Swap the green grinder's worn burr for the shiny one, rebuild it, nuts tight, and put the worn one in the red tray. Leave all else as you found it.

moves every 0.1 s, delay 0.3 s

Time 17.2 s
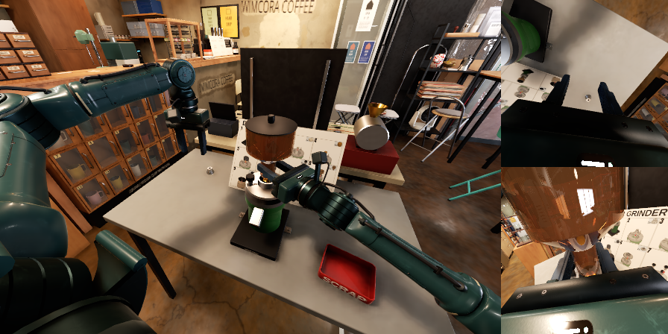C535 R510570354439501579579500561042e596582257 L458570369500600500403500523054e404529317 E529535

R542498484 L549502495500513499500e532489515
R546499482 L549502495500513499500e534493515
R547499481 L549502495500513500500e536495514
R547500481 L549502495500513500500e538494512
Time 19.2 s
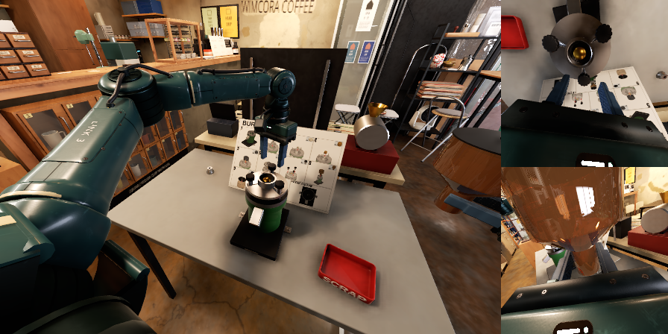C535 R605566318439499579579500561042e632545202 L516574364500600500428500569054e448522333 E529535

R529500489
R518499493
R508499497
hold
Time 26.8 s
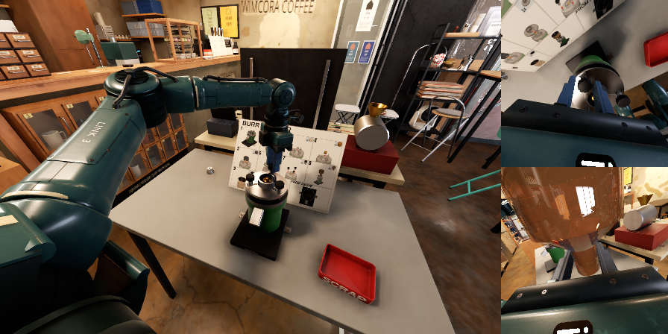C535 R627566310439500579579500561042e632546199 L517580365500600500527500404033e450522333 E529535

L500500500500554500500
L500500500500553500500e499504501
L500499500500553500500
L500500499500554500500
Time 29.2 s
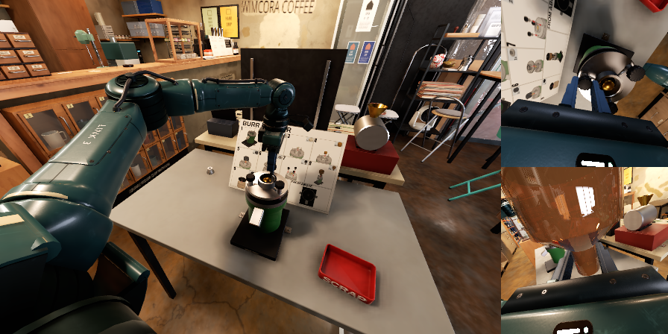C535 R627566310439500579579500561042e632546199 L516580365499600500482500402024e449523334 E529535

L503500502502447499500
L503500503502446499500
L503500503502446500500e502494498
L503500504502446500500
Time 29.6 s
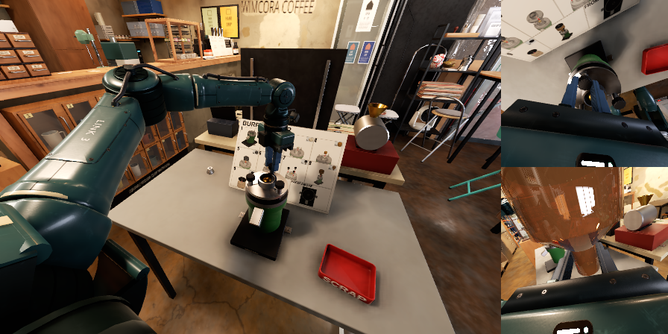C535 R627566310439500579579500561042e632546199 L516580365499600498559499419024e450521333 E529535

L502500504502446500500e503491497
L502500504502447500500e503491497
L501500504502447501500e503492497
L501500504502446501500e504492497
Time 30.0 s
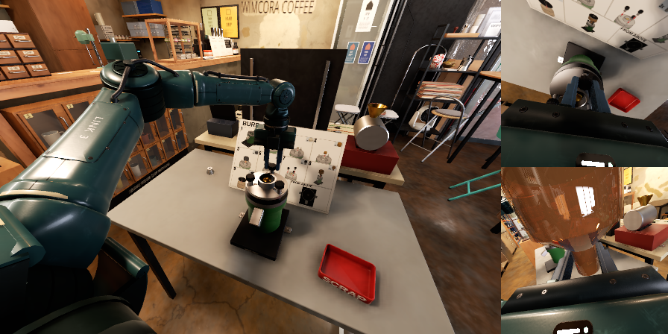C535 R627566310439500579579500561042e632546199 L517580364500600498599500488024e450519332 E529535

L500501503501446501500e504492497
L500501503501446501500
L499501503501446501500
L499501502501450501500e504491496
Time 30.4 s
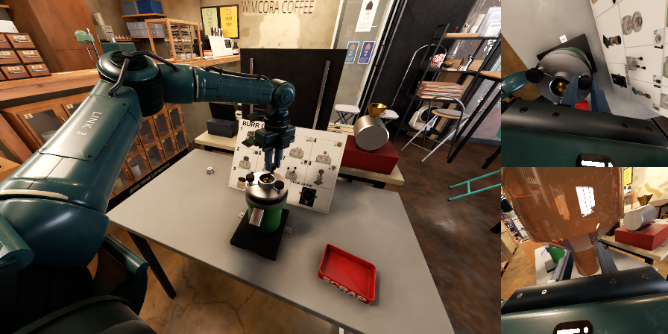C535 R627566310439500579579500561042e632546199 L517580365500600499577500564024e451515331 E529535

L499501502501469501500
hold
hold
L499501501501500500500
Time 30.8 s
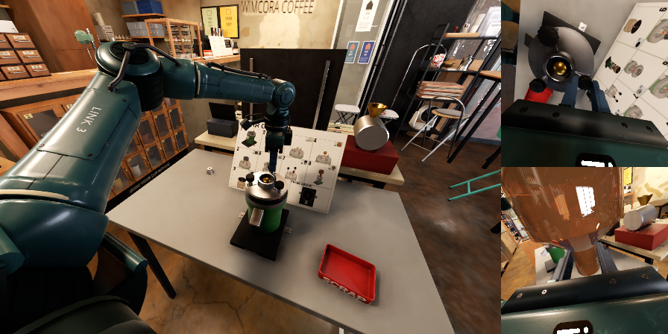C535 R627566310439500579579500561042e632546199 L517580365501600499508501600024e453512330 E529535

hold
hold
L499501501500523500510
L499501501500546500509
L499500501500554500500e496507502
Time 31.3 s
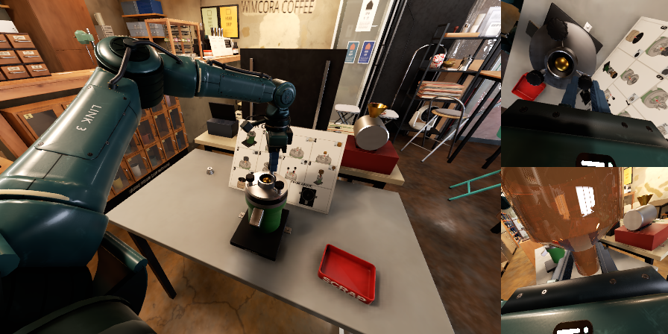C535 R627566310439500579579500561042e631546199 L517580365500600500498500600024e453512329 E529535

L500499500500555500500
L500499500500555500500
L500500500500554500500e497506502
L500500500500554499500
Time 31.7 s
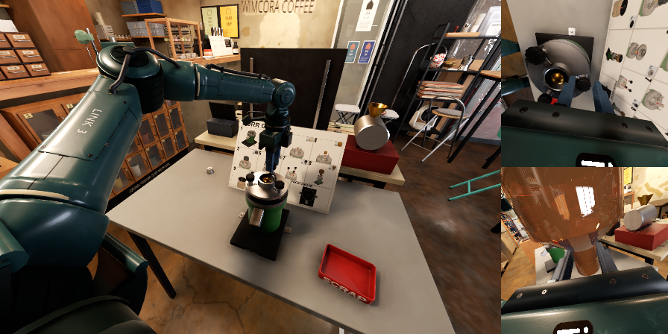C535 R627566310439500579579500561042e632546199 L517580365500600500559500580033e452514330 E529535

L500500500500555500500e498505502
L500500500499555500500
L500500500499554500500
L500501500500554500500e499506502
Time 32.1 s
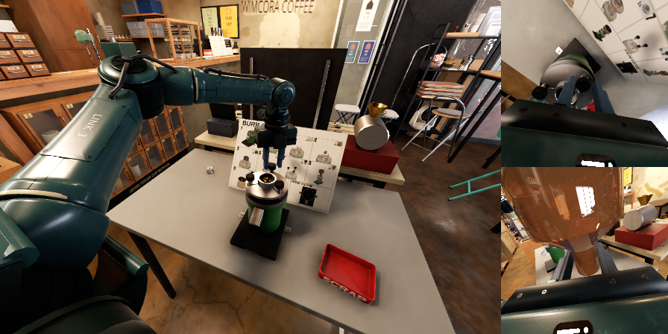C535 R627566310439500579579500561042e631546199 L517580365500600500599500510033e450517332 E529535

L500500500500555500500
L500499499500555500500
L500500500500554500500e499504501
L500500500500554500500
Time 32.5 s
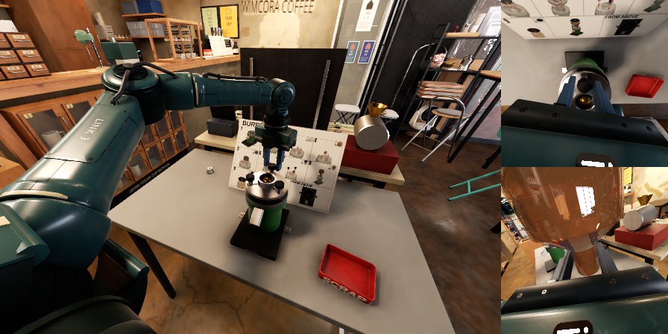C535 R627566310439500579579500561042e632546199 L517580365500600500574500433033e450520333 E529535

L500500500500554500500
L500500500500554500500e499504501
L500500500500555500500
L500500500500555500500
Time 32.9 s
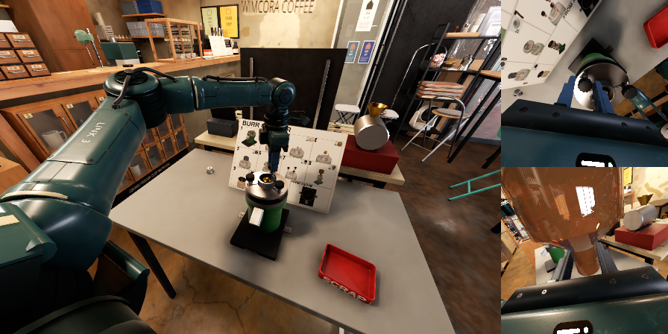C535 R627566310439500579579500561042e631546199 L517580365500600500501500400033e449523333 E529535

L499500500500554501500e500503501
L500500500500554500500
L500500500500555500500
L500500500500555500500e501503501
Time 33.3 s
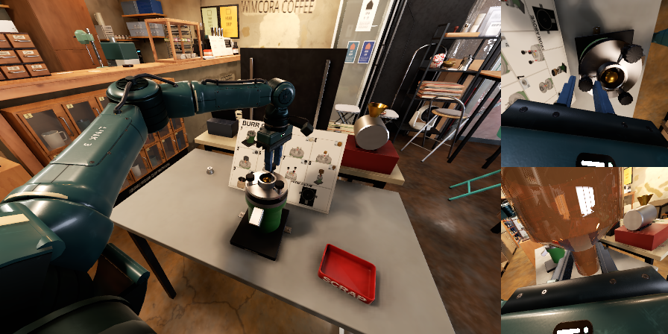C535 R627566310439500579579500561042e632546199 L517580365500600500427500432033e449526334 E529535

L500500500500554500500
L500500500500554500500
L500500500500550500482e500504501
hold
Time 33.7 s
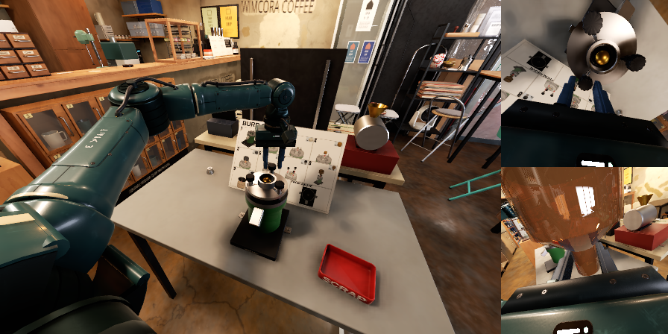C535 R627566310439500579579500561042e632546199 L517580365500600500400500509033e449527334 E529535

L500499500500497500500
L500499500500471500500
L500499500500454500500e501495499
L500499499500448500500
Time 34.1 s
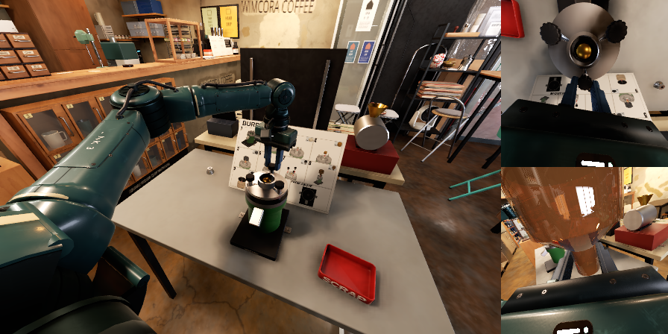C535 R627566310439500579579500561042e632546199 L517580365500600500418500558024e449529335 E529535

L501499499500447500500e502494499
L501499499500446500500
L502499499500446500500
L502499499500447500500e503494499
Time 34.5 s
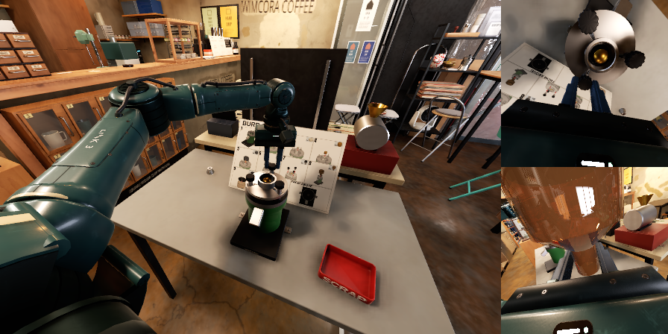C535 R627566310439500579579500561042e632546199 L517580365500600500400500493024e449527334 E529535

L502499499501447500500
L503500500501446500500
L503500500500447499500e502493498
L504500501501447499500
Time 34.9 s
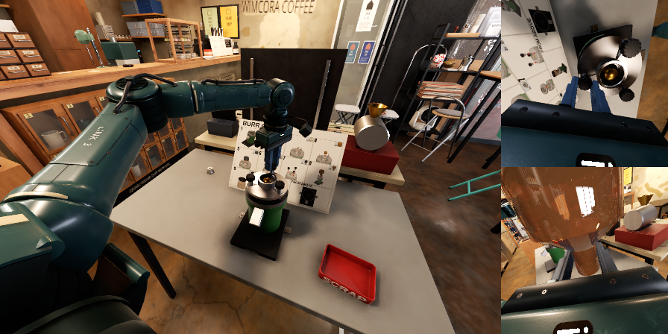C535 R627566310439500579579500561042e632546199 L516580365500600500437500423024e449525334 E529535

L504500501501446499500
L504500502501446499500e500495498
L504500502502447499500e501493498
L504500503502447499500e501494498
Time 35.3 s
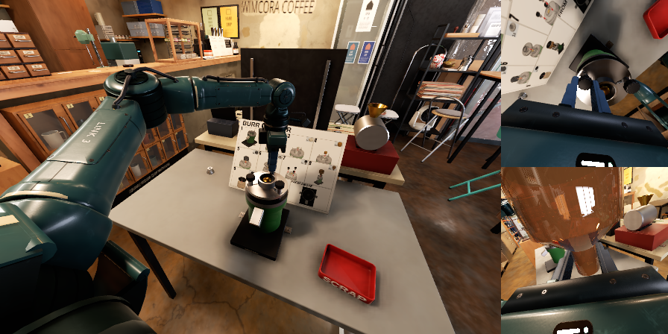C535 R627566310439500579579500561042e632546199 L516580365498600499513500401024e450523333 E529535

L503500503502446499500e501494498
L503500503502446499500
L503500504502447500500e502492497
L502500504502446500500e504490497
